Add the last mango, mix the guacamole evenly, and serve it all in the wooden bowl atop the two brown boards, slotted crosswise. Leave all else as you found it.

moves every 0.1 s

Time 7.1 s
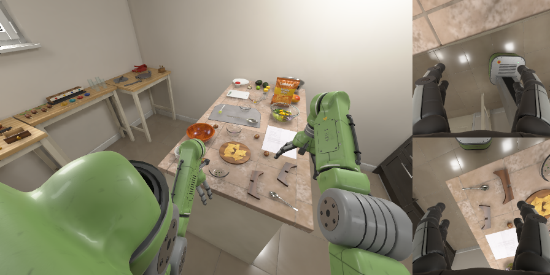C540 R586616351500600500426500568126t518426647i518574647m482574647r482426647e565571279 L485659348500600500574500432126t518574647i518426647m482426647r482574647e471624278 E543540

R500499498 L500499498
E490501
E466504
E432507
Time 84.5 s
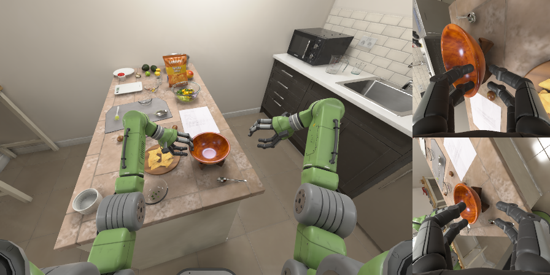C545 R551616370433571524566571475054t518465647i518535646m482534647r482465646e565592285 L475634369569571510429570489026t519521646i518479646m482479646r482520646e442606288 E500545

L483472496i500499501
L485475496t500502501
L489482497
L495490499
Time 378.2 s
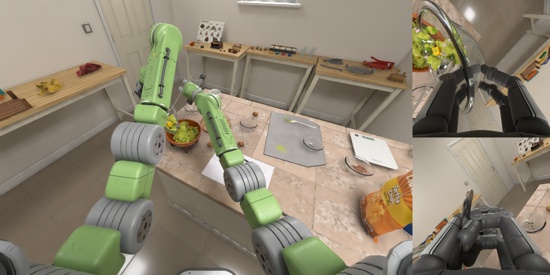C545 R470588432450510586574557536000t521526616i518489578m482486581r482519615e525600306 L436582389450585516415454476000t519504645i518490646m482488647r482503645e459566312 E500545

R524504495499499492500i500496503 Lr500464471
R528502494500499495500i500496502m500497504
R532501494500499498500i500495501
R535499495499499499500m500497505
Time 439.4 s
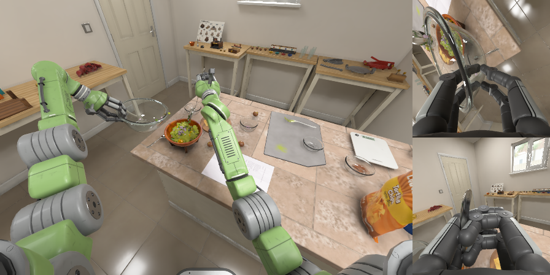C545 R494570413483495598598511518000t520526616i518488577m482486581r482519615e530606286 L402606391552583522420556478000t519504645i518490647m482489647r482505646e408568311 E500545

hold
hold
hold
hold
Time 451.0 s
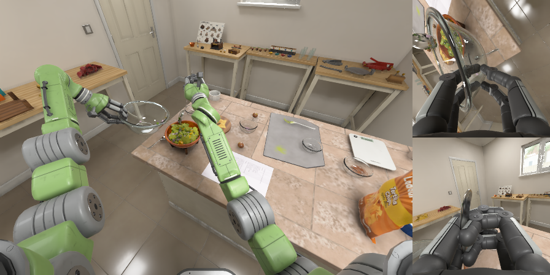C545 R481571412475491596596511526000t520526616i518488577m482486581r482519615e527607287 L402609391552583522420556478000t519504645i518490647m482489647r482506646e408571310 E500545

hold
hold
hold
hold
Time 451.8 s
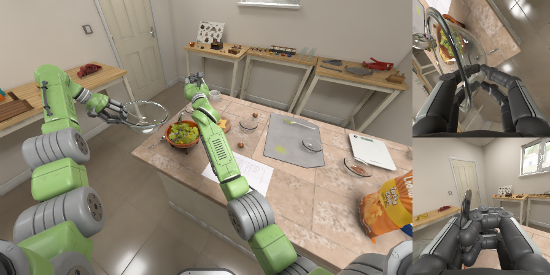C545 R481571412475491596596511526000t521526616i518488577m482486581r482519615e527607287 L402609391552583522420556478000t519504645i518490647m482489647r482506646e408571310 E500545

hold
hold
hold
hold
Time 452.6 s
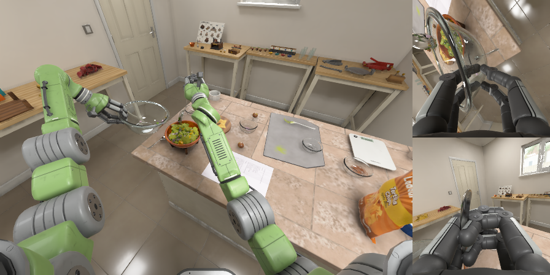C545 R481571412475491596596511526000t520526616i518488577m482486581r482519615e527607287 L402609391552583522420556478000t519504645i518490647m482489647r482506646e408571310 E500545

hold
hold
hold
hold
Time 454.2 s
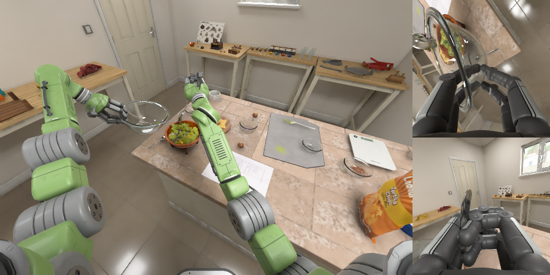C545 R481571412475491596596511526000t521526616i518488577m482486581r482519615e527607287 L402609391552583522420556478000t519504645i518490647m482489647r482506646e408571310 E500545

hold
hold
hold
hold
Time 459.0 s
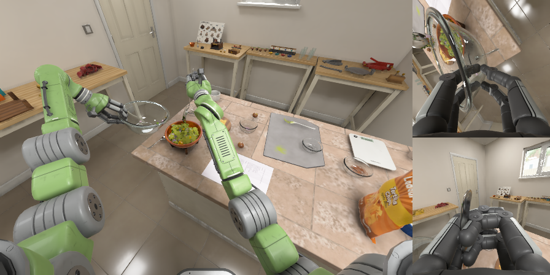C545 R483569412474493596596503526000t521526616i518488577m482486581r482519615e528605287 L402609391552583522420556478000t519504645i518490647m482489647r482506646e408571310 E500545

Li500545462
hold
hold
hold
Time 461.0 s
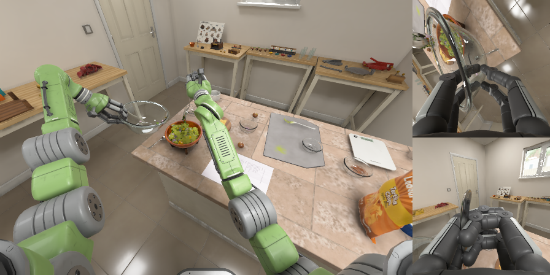C545 R483569412474493596596503526000t521526616i518488577m482486581r482519615e528605287 L402609391552583522420556478000t519504645i518490647m482489647r482506646e408571310 E500545

hold
hold
hold
hold
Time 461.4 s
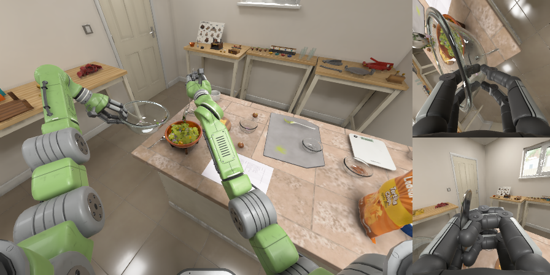C545 R483569412474493596596503526000t521526616i518488577m482486581r482519615e528605287 L402609391552583522420556478000t519504645i518490647m482489647r482506646e408571310 E500545

hold
hold
hold
hold
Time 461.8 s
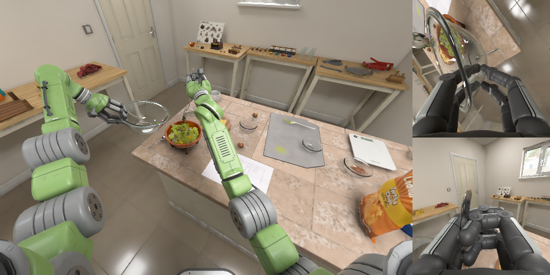C545 R483569412474493596596503526000t520526616i518488577m482486581r482519615e528605287 L402609391552583522420556478000t519504645i518490647m482489647r482506646e408571310 E500545

hold
hold
hold
R512500494497501500500 L511494494501501497500
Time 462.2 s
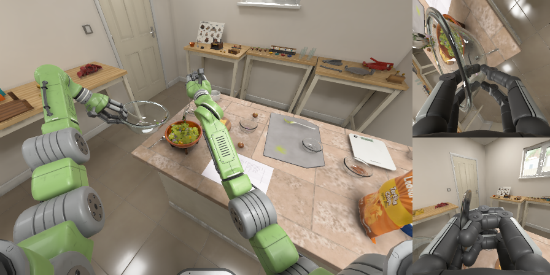C545 R484569412474494596596503526000t521526616i518488577m482486581r482519615e528605287 L403608390552583522420556478000t519504645i518490647m482489647r482506646e409571310 E500545

R525503489494503500500 L522491490501502497500
R539505485491506500500 L535488485501504497500
R550507482488508499500 L545485482501505497500
R553508480487509499500 L549487481500505496500e523511493
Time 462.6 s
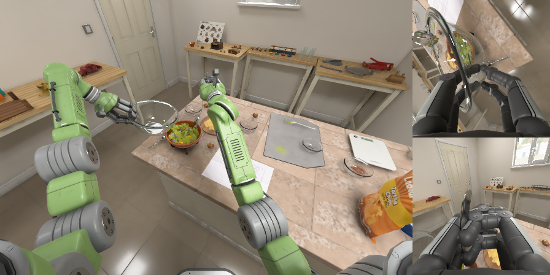C545 R501572406483508598598505517000t521526616i518488577m482486581r482519615e533606282 L418604385554582520420557482000t519504645i518490647m482489647r482506646e416574306 E500545

R553509481487509499500e513501493 L549490482500505496500e523510492
R552509482486508499500e512502497 L547493483500505496500e523506491
R552508482486508499500 L547494483500505495500e523505490
R552510482486509498500e508494498 L547495482500505495500e522507490
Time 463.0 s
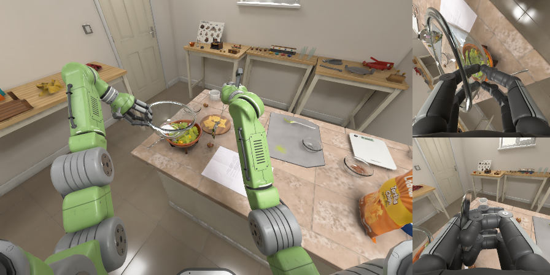C545 R523577399495527596600505504000t520526616i518488577m482486581r482519615e539606278 L438602379557580516420559487000t519504645i518490647m482489647r482506646e426578301 E500545

R553509481486509498500 L548495481500505496500
R553510481486509499500 L548497481500505496500
R553508482486509499500 L549498482500505496500
R553509482486509499500 L549499483500506495500
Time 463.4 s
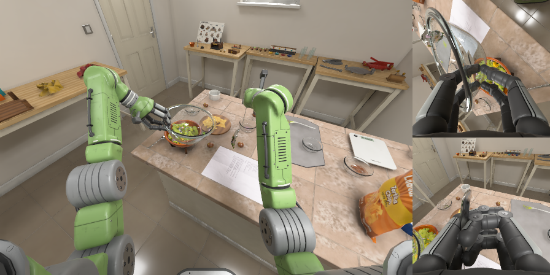C545 R546581392508546589599503490000t521526616i518488577m482486581r482519615e544602277 L458602372560579512421561493000t519504645i518490647m482489647r482506646e435582295 E500545

R552509482486509499500 L548500483500506495500
R551510482486509498500 L546501483500505496500
R551509482486509498500 L546502482499505496500
R551509482486508499500 L547503482499505496500
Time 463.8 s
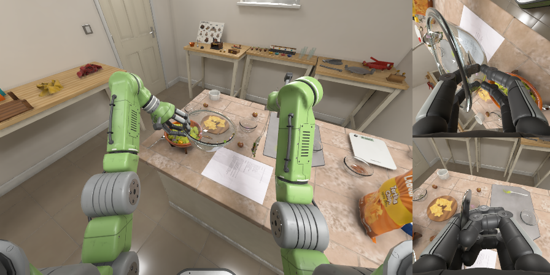C545 R569587384520562576597497477000t521526616i518488577m482486581r482519615e550598278 L479603365563578506422563499000t519504645i518490647m482489647r482506646e444586291 E500545

R551509482486508499500 L547504483500505496500e518515497
R552509482486509499500e509492508 L546505483500505496500e517520499
R551509483487509498500 L545505482500505495500
R551509483486508498500 L545506482499505495500
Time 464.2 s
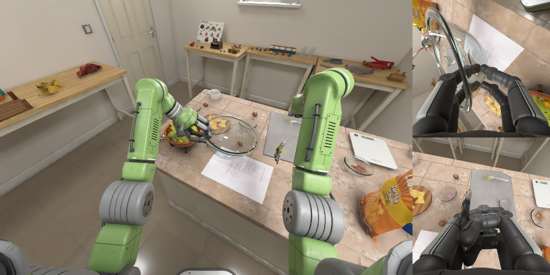C545 R592591377529575559594490467000t520526616i518489577m482486581r482519615e557593281 L499606358565576501424565504000t519504645i518490647m482489647r482506646e451592288 E500545

R550509482486508499500 L544507483499504496500
R550509482487509499500 L544508483500504496500i500546461
R551509482487509498500 L544509483500505496500
R550509482486509498500 L544509483499505496500
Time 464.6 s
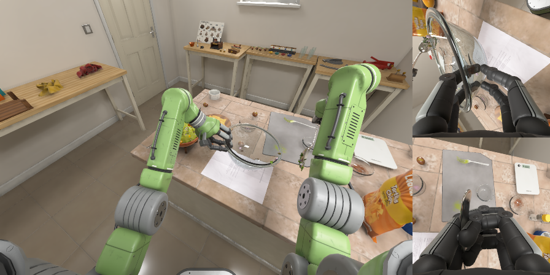C545 R614596369537585539589480458000t521526616i518488577m482486581r482519615e565586285 L519611351566575496425566509000t519504645i518490647m482490647r482506646e459597286 E500545

R550509483486508498500 L543510483499504496500
R550510483487508498500 L542511484500504495500
R549509483487508498500 L542511484500505495500
R549509483487509498500 L541512483499505496500
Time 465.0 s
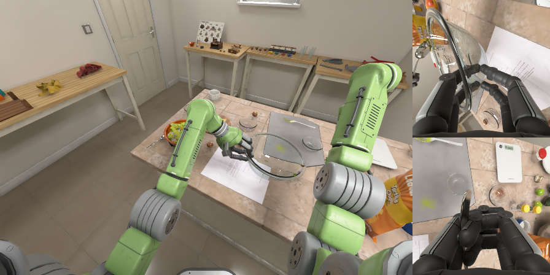C545 R637601362542589516583470453000t521526616i518488577m482485581r482519615e574580291 L538617344567574491428568513000t519504645i518490647m482490647r482506646e466601285 E500545

R548509483488508498500 L541513483499504496500
R539507486490506498500i500497504 L542514484499504496500
R527504490493505498500 L542514484499504496500
R513501494496503499500i500497504 L540515485499504496500
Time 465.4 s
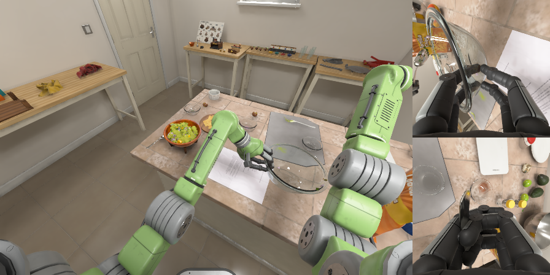C545 R653604357544590500578462450000t521526616i518489577m482485581r482519615e583574296 L557625338568572486430569516000t519504645i518490647m482490647r482506646e474604284 E500545

L539517485500504495500
L538519485500504495500
Ri500496503 L536519485499504496500
L529515488
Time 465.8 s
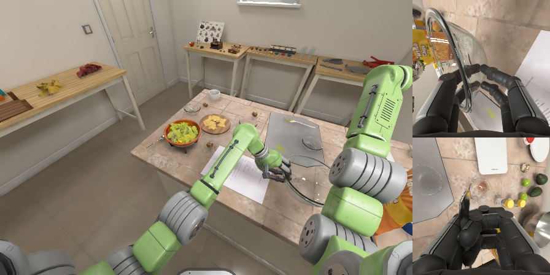C545 R653604357544590499578461450000t521526616i518489577m482485581r482519615e584574297 L574634331568571481432571520000t519504645i518490647m482490647r482506646e482606285 E500545

L521510492500502497500
L510504496
hold
hold
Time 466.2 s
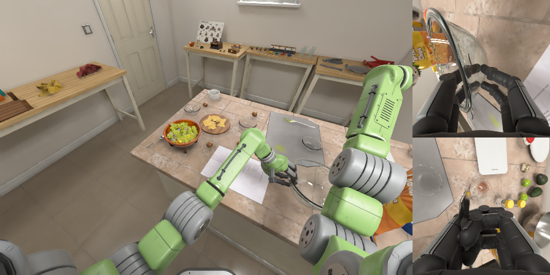C545 R653604357544590499578461450000t521527616i518489577m482485581r482519615e583574296 L579637330568571480433571522000t519504645i518490647m482490647r482506646e485606285 E500545

hold
L498496499499500497500
hold
R498499499
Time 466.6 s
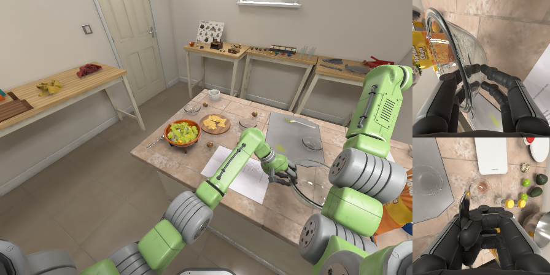C545 R653604357544590499578461450000t521526616i518489577m482485581r482519615e583574297 L579637330568570480433571521000t519504645i518490647m482490647r482506646e485606285 E500545

R496499499 L498497499
hold
hold
hold
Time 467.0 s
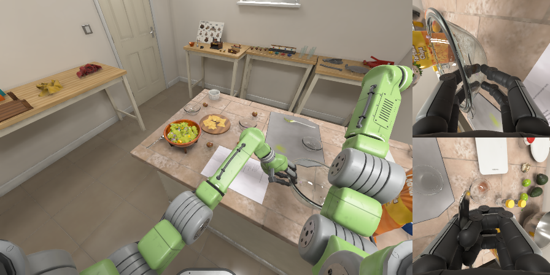C545 R652604357544590499578461450000t521526616i518489577m482485581r482519615e583574297 L579637330568570480433571521000t519504645i518490647m482490647r482506646e485606285 E500545

Ri500497504
hold
hold
Ri500496503
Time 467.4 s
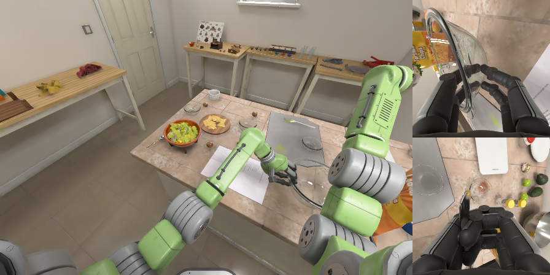C545 R652604357544590499578461450000t521527616i518489577m482485581r482519615e583574297 L579637330568570480433571521000t519504645i518490647m482490647r482506646e485606285 E500545

hold
Ri500496502
hold
hold
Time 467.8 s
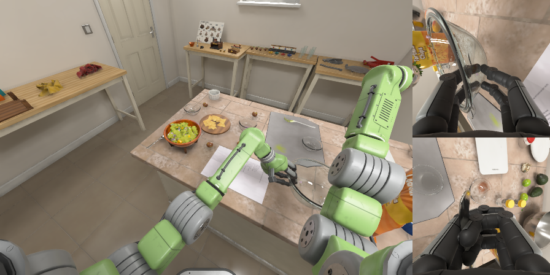C545 R652604357544590499578461450000t521526616i518489577m482485581r482519615e583574297 L579637330568570480433571521000t519504645i518490647m482490647r482506646e485606285 E500545

hold
hold
hold
hold
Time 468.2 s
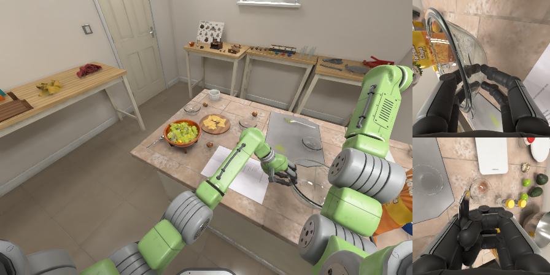C545 R652604357544590499578461450000t521526616i518489577m482485581r482519615e583574297 L579637330568570480433571521000t519504645i518490647m482490647r482506646e485606285 E500545

hold
hold
hold
hold
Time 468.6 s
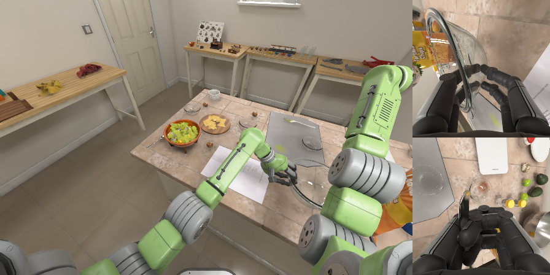C545 R652604357544590499578461450000t521527616i518489577m482485581r482519615e583574297 L579637330568570480433571521000t519504645i518490647m482490647r482506646e485606285 E500545

hold
hold
hold
hold
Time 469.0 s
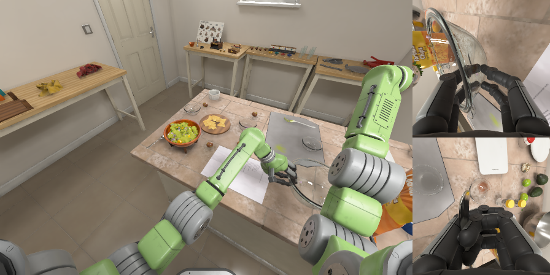C545 R652604357544590499578461450000t521526616i518489577m482485581r482519615e583574297 L579637330568570480433571521000t519504645i518490647m482490647r482506646e485606285 E500545

hold
hold
hold
hold
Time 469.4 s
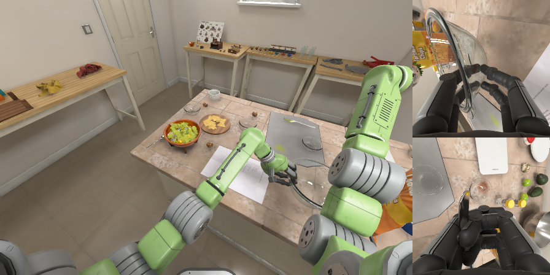C545 R652604357544590499578461450000t521526616i518489577m482485581r482519615e583574297 L579637330568570480433571521000t519504645i518490647m482490647r482506646e485606285 E500545

hold
hold
hold
hold
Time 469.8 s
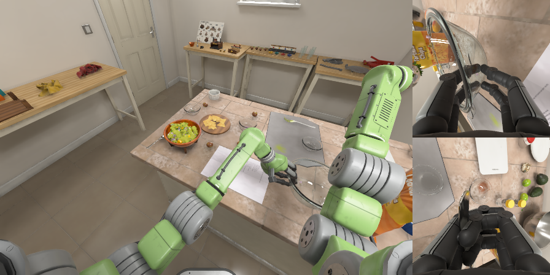C545 R652604357544590499578461450000t521527616i518489577m482485581r482519615e583574297 L579637330568570480433571521000t519504645i518490647m482490647r482506646e485606285 E500545

hold
hold
hold
hold
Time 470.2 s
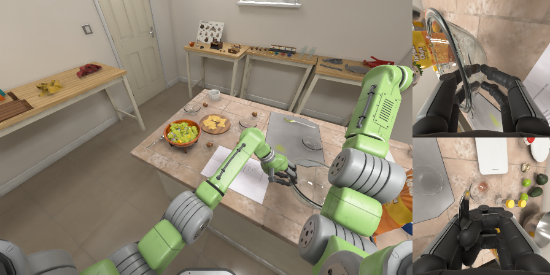C545 R652604357544590499578461450000t521526616i518489577m482485581r482519615e583574297 L579637330568570480433571521000t519504645i518490647m482490647r482506646e485606285 E500545

hold
hold
hold
hold
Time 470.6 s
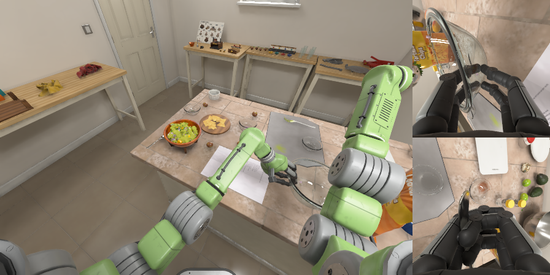C545 R652604357544590499578461450000t521526616i518489577m482485581r482519615e583574297 L579637330568570480433571521000t519504645i518490647m482490647r482506646e485606285 E500545

hold
hold
hold
hold
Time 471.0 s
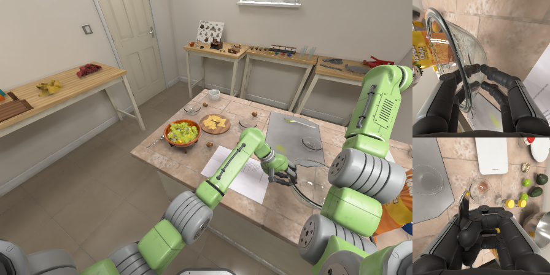C545 R652604357544590499578461450000t521527616i518489577m482485581r482519615e583574297 L579637330568570480433571521000t519504645i518490647m482490647r482506646e485606285 E500545

hold
hold
hold
hold
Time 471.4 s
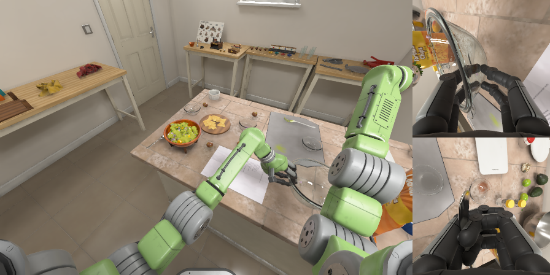C545 R652604357544590499578461450000t521526616i518489577m482485581r482519615e583574297 L579637330568570480433571521000t519504645i518490647m482490647r482506646e485606285 E500545

hold
hold
hold
hold
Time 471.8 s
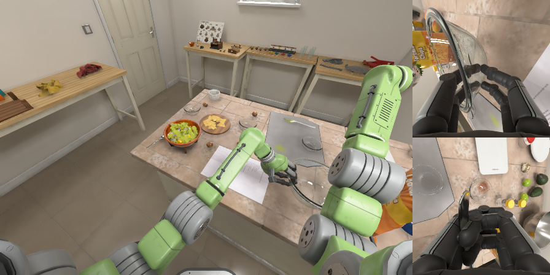C545 R652604357544590499578461450000t521526616i518489577m482485581r482519615e583574297 L579637330568570480433571521000t519504645i518490647m482490647r482506646e485606285 E500545

hold
hold
hold
hold
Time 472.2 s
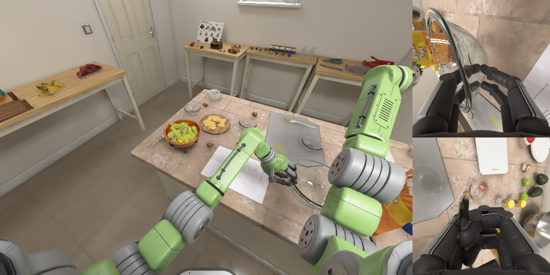C545 R652604357544590499578461450000t521527616i518489577m482485581r482519615e583574297 L579637330568570480433571521000t519504645i518490647m482490647r482506646e485606285 E500545

hold
Lt500475484i500546460
hold
hold
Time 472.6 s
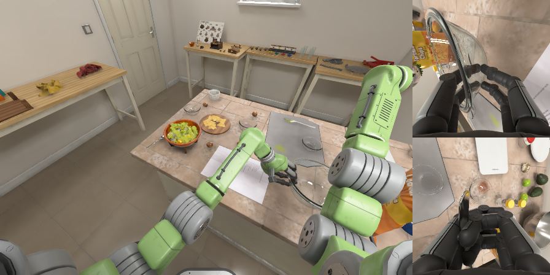C545 R652604357544590499578461450000t521526616i518489577m482485581r482519615e583574297 L579637330568570480433571521000t519504645i518490647m482490647r482506646e485606285 E500545

hold
L496502500498500496500
L495509501498500494500
L495514500498500494500
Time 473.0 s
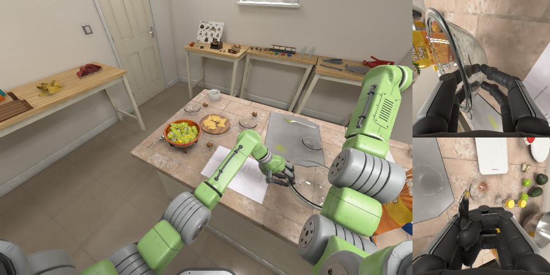C545 R652604357544590499578461450000t521526616i518489577m482485581r482519615e583574297 L578640331570568479435573521000t519504645i518490647m482490647r482506646e484607285 E500545

L496516499
L497513499
L498508499499500497500
L498503499
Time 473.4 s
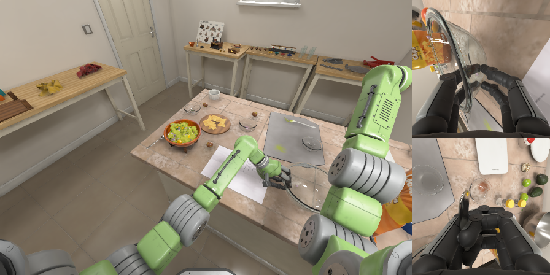C545 R652604357544590499578461450000t521527616i518489577m482485581r482519615e583574296 L578646331571567478436575520000t519504645i518490647m482490647r482506646e483610285 E500545

L498501498
L498500498
hold
hold
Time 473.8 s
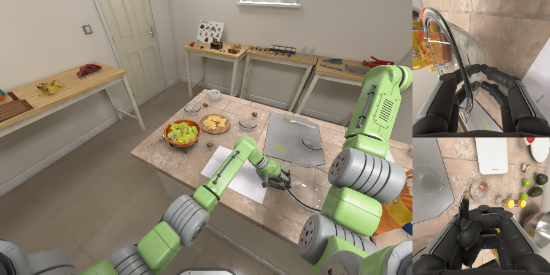C545 R652604357544590499578461450000t521526616i518489577m482485581r482519615e583574297 L578647331572566478437575520000t519504645i518490647m482490646r482506646e483611285 E500545

hold
hold
hold
hold
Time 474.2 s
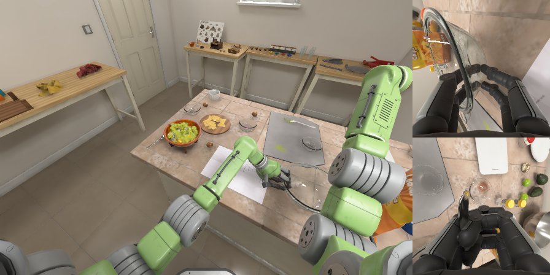C545 R652604357544590499578461450000t521526616i518489577m482485581r482519615e583574297 L578647331572566478437575520000t519504645i518490647m482490646r482506646e483611285 E500545

hold
hold
Ri500497504
hold
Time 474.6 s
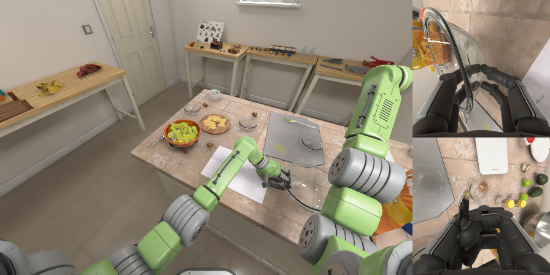C545 R652604357544590499578461450000t521527616i518489577m482485581r482519615e583574297 L578647331572566478437575520000t519504645i518490647m482490646r482506646e483611285 E500545

hold
hold
hold
hold
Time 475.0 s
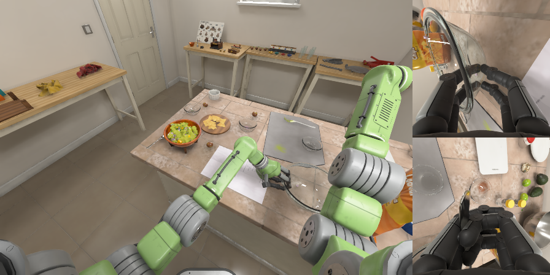C545 R652604357544590499578461450000t521526616i518489577m482485581r482519615e583574297 L578647331572566478437575520000t519504645i518490647m482490646r482506646e483611285 E500545

hold
hold
hold
hold
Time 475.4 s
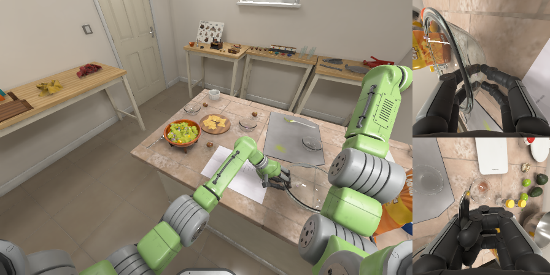C545 R652604357544590499578461450000t521526616i518489577m482485581r482519615e583574297 L578647331572566478437575520000t519504645i518490647m482490646r482506646e483611285 E500545

hold
hold
hold
hold
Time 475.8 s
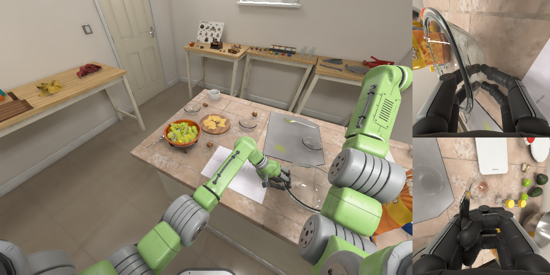C545 R652604357544590499578461450000t521527616i518489577m482485581r482519615e583574297 L578647331572566478437575520000t519504645i518490647m482490646r482506646e483611285 E500545

hold
hold
hold
hold
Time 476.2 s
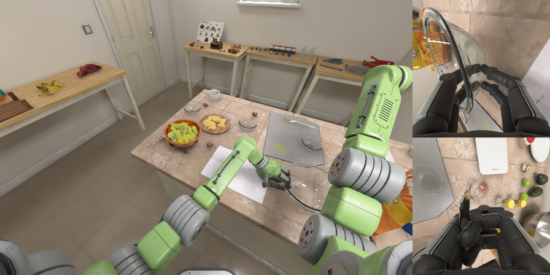C545 R652604357544590499578461450000t521526616i518489577m482485581r482519615e583574297 L578647331572566478437575520000t519504645i518490647m482490646r482506646e483611285 E500545

hold
hold
hold
hold
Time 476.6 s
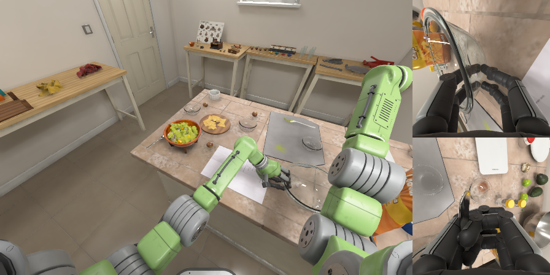C545 R652604357544590499578461450000t521526616i518489577m482485581r482519615e583574297 L578647331572566478437575520000t519504645i518490647m482490646r482506646e483611285 E500545

hold
hold
hold
L499500498498500500500t499483490i500534477m500533477r500477489
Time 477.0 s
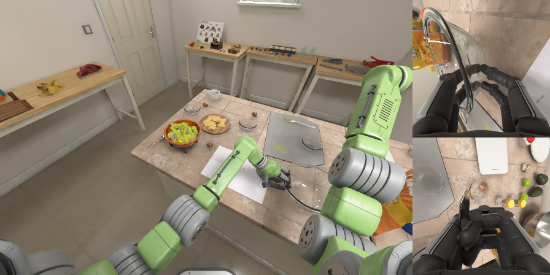C545 R652604357544590499578461450000t521527616i518489577m482485581r482519615e583574297 L578647331571567478436575520000t519504645i518490647m482490646r482506646e483611285 E500545

Lt500496498i500509496m500509496r500494498
Lt500501500i500499500m500499500r500501500
Lt500501500i500499500m500499500r500502500
Lt500501500i500498500m500500499r500504501
